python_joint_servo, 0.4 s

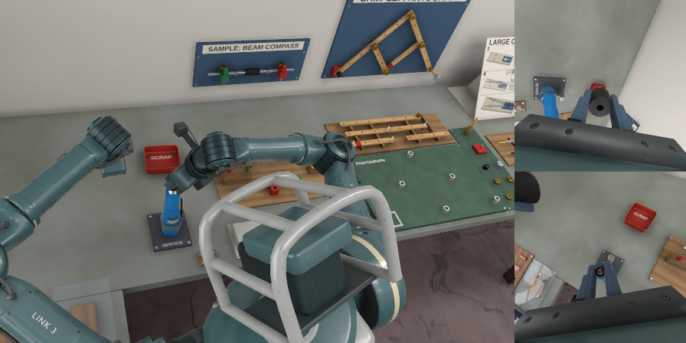R joints 91 28 -74 111 -108 89 56, 478 -29 222, 45 21 -87, 42 -91 0, 16. L joints 116 33 -98 96 -93 71 144, 558 89 283, 53 -16 -83, 82 -16 55, 33. Torso joints 317. Base. Camera -164 316 1112, 49 -45 -74, -52 -84 17
right.servo_j([1.589, 0.490, -1.293, 1.933, -1.890, 1.546, 0.969])
right.gripper.move(0.016)
left.servo_j([2.021, 0.571, -1.706, 1.681, -1.620, 1.240, 2.521])
left.gripper.move(0.033)
torso.move(0.317)
base.move(0.000, 0.000, 0.000)

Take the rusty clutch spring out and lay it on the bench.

right.servo_j([1.637, 0.475, -1.256, 1.901, -1.835, 1.585, 0.951])
right.gripper.move(0.000)
left.gripper.move(0.000)
